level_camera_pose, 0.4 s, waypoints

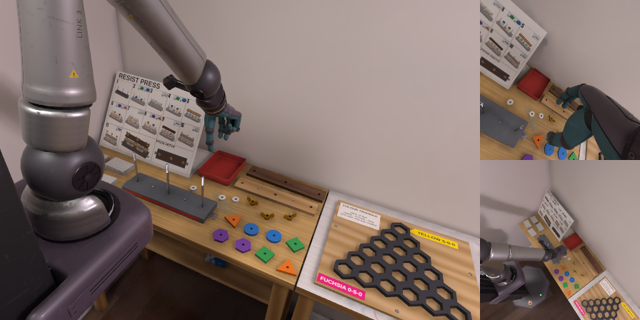R -26 435 733, 0 100 -1, 42 1 91, 56, tips 15 11 124, 24 83 126, 6 82 125, -10 40 66, -21 39 59. Base. Camera 700, 5 56 83, 100 -8 0
R493609433500600499542501591056t500500500i500500500m500500500r500500500l500500500 B500500500

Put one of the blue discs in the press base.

R522641419500600500542500591056
